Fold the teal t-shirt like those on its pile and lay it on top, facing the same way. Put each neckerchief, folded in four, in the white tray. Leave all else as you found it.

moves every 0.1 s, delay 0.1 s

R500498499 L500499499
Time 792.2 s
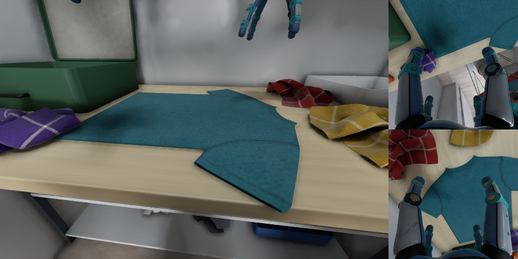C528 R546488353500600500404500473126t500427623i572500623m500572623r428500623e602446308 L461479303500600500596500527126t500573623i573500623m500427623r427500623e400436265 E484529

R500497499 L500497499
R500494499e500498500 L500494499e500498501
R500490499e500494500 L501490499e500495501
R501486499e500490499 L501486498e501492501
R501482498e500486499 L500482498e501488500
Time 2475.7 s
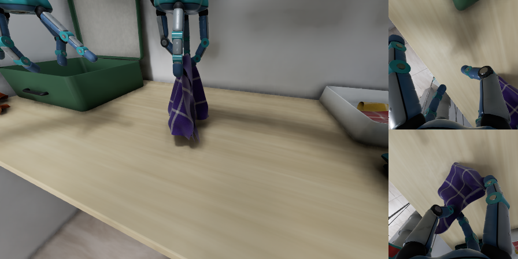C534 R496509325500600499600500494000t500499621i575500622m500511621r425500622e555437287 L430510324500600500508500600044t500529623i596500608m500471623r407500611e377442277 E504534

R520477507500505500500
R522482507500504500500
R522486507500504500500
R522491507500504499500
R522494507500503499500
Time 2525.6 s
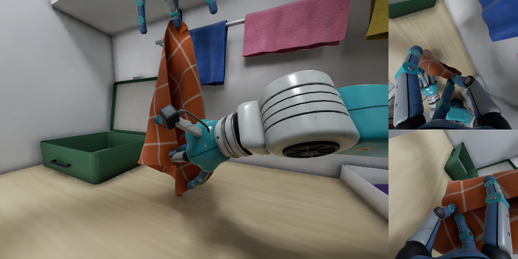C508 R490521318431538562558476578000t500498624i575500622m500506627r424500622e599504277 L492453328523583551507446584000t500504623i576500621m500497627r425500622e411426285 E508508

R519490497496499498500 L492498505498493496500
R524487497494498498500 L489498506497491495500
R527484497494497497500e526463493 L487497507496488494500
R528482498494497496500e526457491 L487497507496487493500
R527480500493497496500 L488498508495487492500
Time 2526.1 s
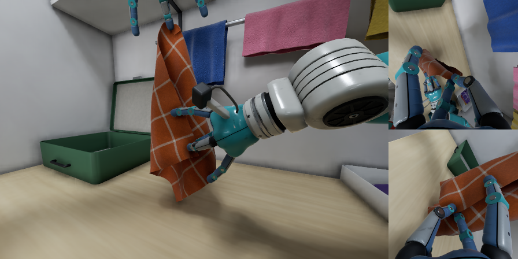C508 R501517317431545557554480582000t500498624i575500622m500506627r424500622e610491275 L487453331521584550490451587000t500504623i576500621m500497627r425500622e408426285 E508508

R525479502492497496500 L488499508495487492500
R523477504493498492500 L488499508495486493500
R522474505494498488500 L489498508495487494500
R521471506495497487500 L489499507496487494500
R521470507495497487500 L490500507496487494500
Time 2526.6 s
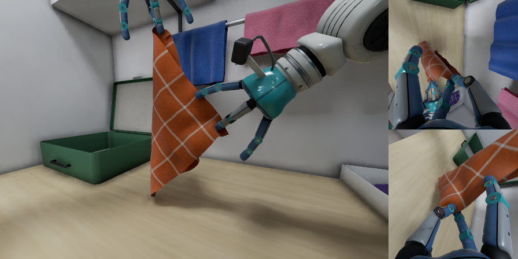C508 R515505319436561547548484586000t500497624i575500622m500505627r424500622e617465269 L481453336521586547462462585000t500504623i576500621m500497627r425500622e405428285 E508508

R519469508494497487500 L491500508495487494500
R518469509494497487500 L491500508495487494500
R515471511494497487500 L491501509495487494500
R513473513495497487500 L491501509495488494500e499500500
R510475516496497486500 L492502511495487494500
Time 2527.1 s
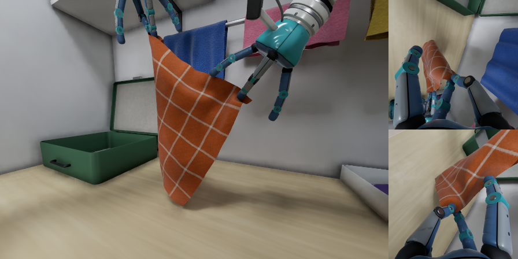C508 R526490324451579537539482590000t500497624i575500622m500505627r424500622e614450266 L476454341519588544438475575000t500504623i576500621m500497627r425500622e404429285 E508508

R509477518497498486500 L493503511495486494500
R508479520499498486500 L495508514495485495500
R508479523500498486500 L496510516494485495500
R509481524500498486500 L497513518494485495500
R508483524500498486500 L497515519494485495500
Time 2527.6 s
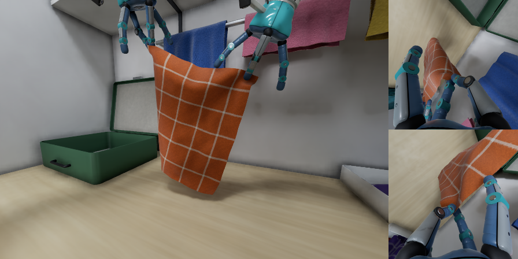C508 R532478335472591531529477593000t500498624i575500622m500506627r424500622e601442271 L472458348517590540419490557000t500504623i576500621m500497627r425500622e406431287 E508508

R508486525500498486500 L499515519495485495500
R508490524500498486500 L500515519495485495500
R507495522500497489500 L500514519494485496500
R506499522500497492500t500529475 L500514518494485497500
R506503522499498494500 L502514518494484498500
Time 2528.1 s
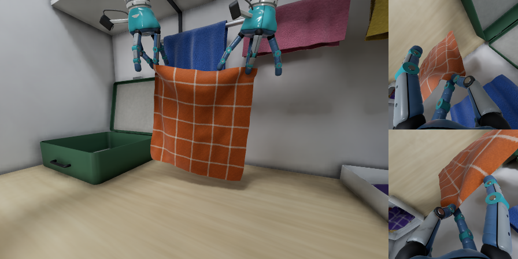C508 R537473348494596529518473595000t500498624i575500622m500506627r424500622e583440277 L472467359514593533405503532000t500504623i576500621m500497627r425500622e413435293 E508508

R504505521499498495500 L502513519495484498500
R503508519499498495500 L502512518495486498500
R503509516499499496500 L502511515495488498500
R502508512499499497500 L502509512496490499500
R501506508499499497500 L501506508498492500500
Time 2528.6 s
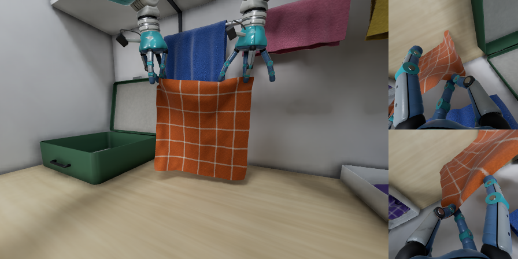C508 R540477360502597526512474596000t500498624i575500622m500506627r424500622e566445281 L473475369510596526401509505000t500504623i576500621m500497627r425500622e426441298 E508508

R500502504 L501501504
L500499500500499500500
hold
hold
hold
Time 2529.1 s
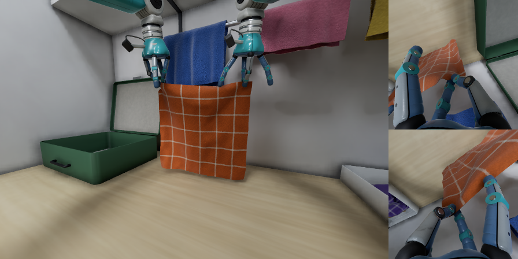C508 R540479362504597525510475596000t500498624i575500622m500506627r424500622e555449282 L473477372508597524400509497000t500504623i576500621m500497627r425500622e430443300 E508508

hold
hold
hold
hold
hold
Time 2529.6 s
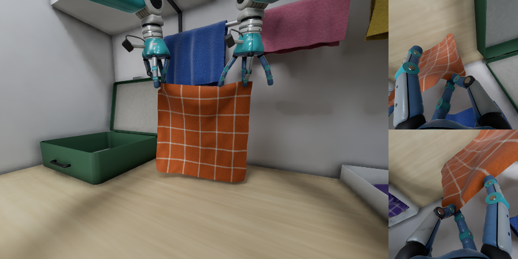C508 R540479362504597525510475596000t500498624i575500622m500506627r424500622e555449282 L473477372508597524400509498000t500504623i576500621m500497627r425500622e430443300 E508508

hold
hold
hold
hold
hold
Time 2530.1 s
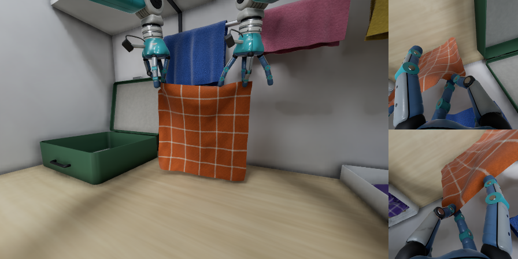C508 R540479362504597525510475596000t500498624i575500622m500506627r424500622e555449282 L473477372508597524400509498000t500504623i576500621m500497627r425500622e430443300 E508508

hold
hold
hold
hold
hold
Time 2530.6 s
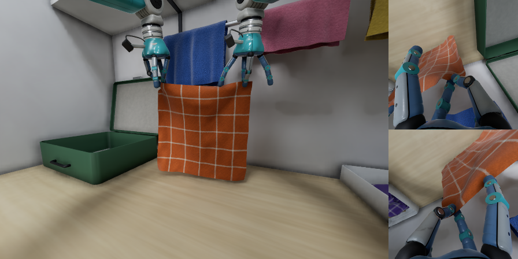C508 R540479362504597525510475596000t500498624i575500622m500506627r424500622e555449282 L473477372508597524400509498000t500504623i576500621m500497627r425500622e430443300 E508508

hold
hold
hold
hold
hold
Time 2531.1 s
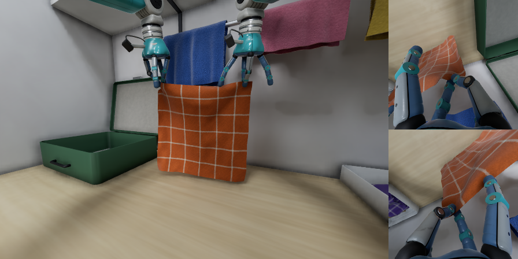C508 R540479362504597525510475596000t500498624i575500622m500506627r424500622e555449282 L473477372508597524400509498000t500504623i576500621m500497627r425500622e430443300 E508508

hold
hold
hold
hold
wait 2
Le500505503
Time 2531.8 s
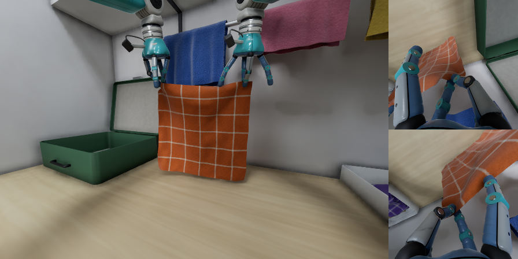C508 R540479362504597525510475596000t500498624i575500622m500506627r424500622e555449282 L473477372508597524400509498000t500504623i576500621m500497627r425500622e430443300 E508508

Le499510505
Le498512505
Le499511505
Le501512505
Re509498500 Le501512505
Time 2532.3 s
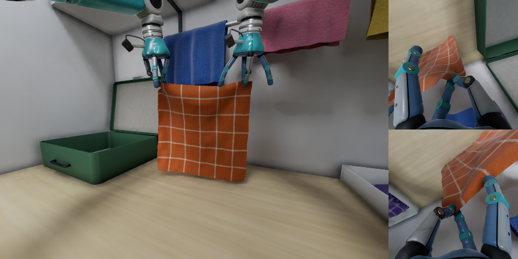C508 R540479362504597525510475596000t500498624i575500622m500506627r424500622e555449282 L473477372508597525400509498000t500504623i576500621m500497627r425500622e430447301 E508508

Re511496501 Le502512504
R500500499e515497500 L500501499500499500500
R500503498e518496502 L500507499499498500500
R501507498499500500500e514499501 L500511498499496499500
R500510497e515502502 L498516497498494499500e492513504
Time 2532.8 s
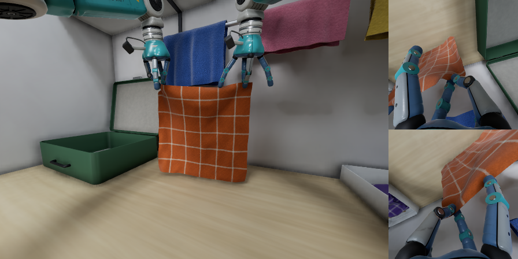C508 R540480362504597525510475596000t500498624i575500622m500506627r424500622e558449282 L473479372508597524401509496000t500504623i576500621m500497627r425500622e430452303 E508508

R499512493498499501500e524500501 L497516492498494499500
R499513484498498501500e536495499 L498515484497493499500
R497511476498498500500e539494497 L498511476497493499500
R496513471497498500500e534496496 L496512472497494499500
R496514473498498500500 L496513474498496500500
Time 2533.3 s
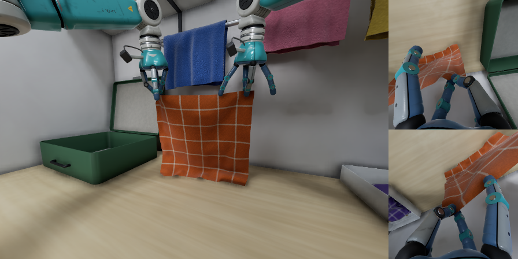C508 R539488354503598521508478597000t500498624i575500622m500506627r424500622e573447282 L472488364507598520402511483000t500504623i576500621m500497627r425500622e421458304 E508508

R497515476498499500500 L497515477498499500500
R497516478498499500500 L498516478
R497517479 L497517479499501500500
R497518479499499500500 L497518479498501501500
R497519480498499500500 L498518479
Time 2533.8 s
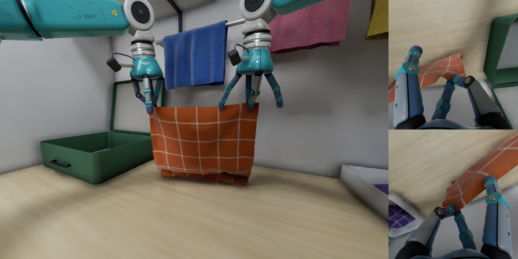C508 R537497342503598519506481598000t500498624i575500622m500506627r424500622e586447280 L470498352507598518402510482000t500504623i576500621m500497627r425500622e409463303 E508508

R497519480498499500500 L498519480499501501500
R497519480498499500500 L497519481498501500500
R497519480498499501500 L497518480498501500500
R497519480 L497518480499501501500
R498519480498499500500 L497519480499502501500
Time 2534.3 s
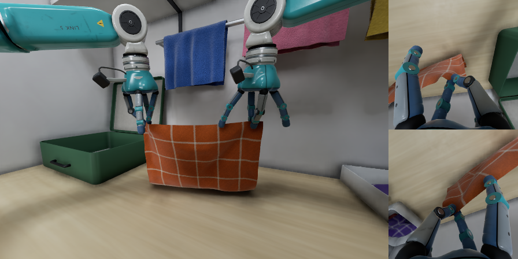C508 R536509331502599516504484599000t500499624i575500622m500506627r424500622e592450279 L469509341506599515402508483000t500504623i576500621m500497627r425500622e402469301 E508508

R497519480498498500500 L497519480498503501500
R497518480498498500500 L498519480498504501500
R497518480498498500500 L498518481498504501500
R498519480 L497518480498505501500
R497519481498498500500 L498519480498505501500e495521498
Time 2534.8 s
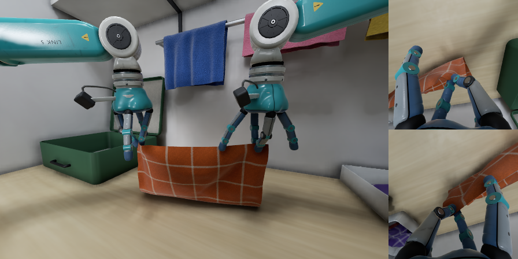C508 R534520320502599512501488599000t500499624i575500622m500506627r424500622e595453279 L467520331505599512401506489000t500503623i576500621m500497627r425500622e397474300 E508508

R497519481 L498520480498505501500e497537498
R497519480498498500500 L498519481499504501500e498538497
R497519480498498500500 L497519481499504501500e496531495
R497519480 L497518480499504501500e498524495
R497519481498498500500 L498519480498505501500e497518495
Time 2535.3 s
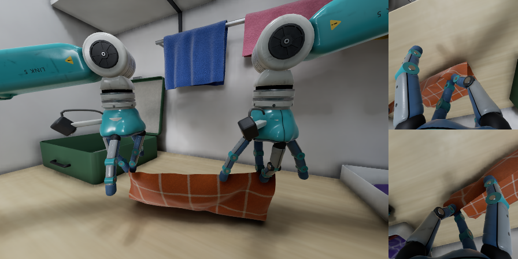C508 R533531310502600509498491600000t500499624i575500622m500506627r424500622e597457279 L466531320504600509400504497000t500504623i576500621m500497627r425500622e395490298 E508508

R497519481497497500500 L498519480497505501500e496515495
R498519481497498501500 L497519480497505502500
R498519480497498501500e499508502 L497519481498505502500
R497519480497497500500 L498519481497505501500
R497519481497497500500 L498519480497505501500
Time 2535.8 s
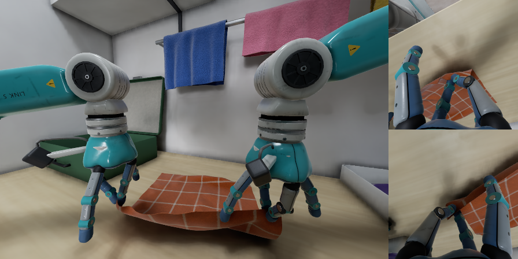C508 R531542300501600504494496600000t500499623i575500622m500506627r424500622e597462281 L464542310502600504400502506000t500503623i576500621m500497627r425500622e393498295 E508508

R497519481497498501500 L498519481497505501500
R498519481498498501500 L498519480497505501500
R498519481498497500500 L497517481498505501500
R497517483499497500500 L497516483499504500500
R498514485500498500500 L498514485500502500500
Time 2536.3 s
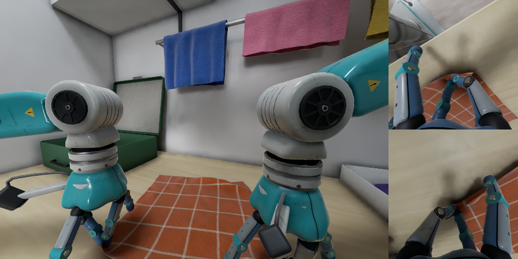C508 R530554289500600500489500599000t500499623i575500622m500506627r424500622e596469282 L463553299500600500401500515000t500503623i576500621m500497627r425500622e391504292 E508508

R499510489500498500500 L498510488500502500500e499510494
R499506492 L499505493e499509495
L500501497e500506497
hold
L500499499
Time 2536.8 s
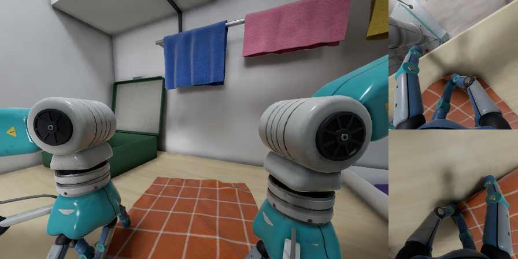C508 R529558285500600500486500599000t500499623i575500622m500506627r424500622e595473283 L463557295501600499402501517000t500503623i576500621m500497627r425500622e390509289 E508508

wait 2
E500501
E497516
E493544
E488574
E486590
E487583
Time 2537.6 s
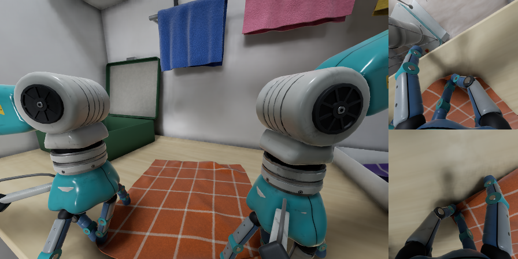C517 R528555286500600500484500599000t500499623i575500622m500506627r424500622e593469285 L461554294501600499401501515000t500503623i576500621m500497627r425500622e389506287 E507517

E492556
hold
hold
hold
hold
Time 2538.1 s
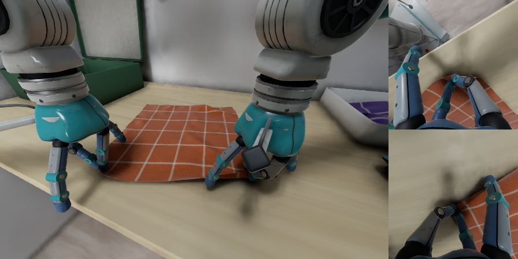C534 R525548289500600500480500598000t500499623i575500622m500506627r424500622e591462290 L458547294501600499401501511000t500503623i576500621m500497627r425500622e386499284 E504534

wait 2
Rt500528476m500456459 Lt500472477m500545459
R500499499t500518484i505500497m500466471r496500498 L499499499t500481484i504500498m500535473r495500498
R500499498t500497496i512500494m500491489r488500494 Lt500503496i513500493m500513488r487500493
R500499497t500478500i519500487m500517497r481500487 L499498498t500518500i517500490m500487496r485500491
R500498497t500478501m500525499 L498498498501501500500t500523501i514500491m500474498
R500498497t500476501m500524498 L498498498t500523502i509500493m500471496r490500493
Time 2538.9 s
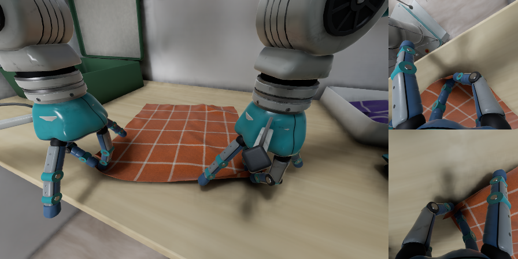C534 R525548288500600500480500598010t500487622i590500614m500510623r411500614e591462290 L458547294501600500401501511006t500513622i589500614m500494623r412500615e386499283 E504534

R500498497t500490500i506500495m500512499r493500494 L499498498500501500500t500510500i506500495m500483499r493500494
R501499497t500497500i506500495m500503499 L499498498t500502500m500494500
R501499497m500500501 L498498499500501500500t500498500m500500501
R500498497i502500498r498500498 L498498498
R500498497
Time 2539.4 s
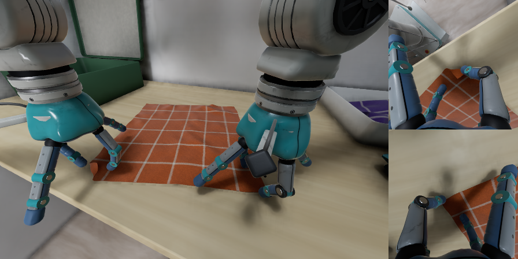C534 R526548287500600500480500598041t500473623i596500609m500527623r404500609e591462290 L457546293501600500401501513042t500527623i597500608m500472623r404500609e385498283 E504534

R500498497 L499498498500501500500m500501500
R501499497r498500498
R500498497 L499499498
L499499498
L499498499
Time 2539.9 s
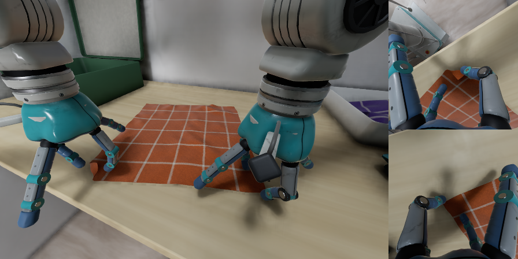C534 R526547285500600500480500598041t500473623i596500609m500527623r406500610e591462290 L456546293501600500401501514040t500527623i597500608m500473623r404500609e384498282 E504534

R500499499
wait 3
R501493497t500496500m500504500 L498493498500502500500t500505500m500495500
R501486495t500495500 L496487496500504500500
R501482494t500496500m500504500 L495482495500506500500
R501480495500501500500 L495480496500508500500
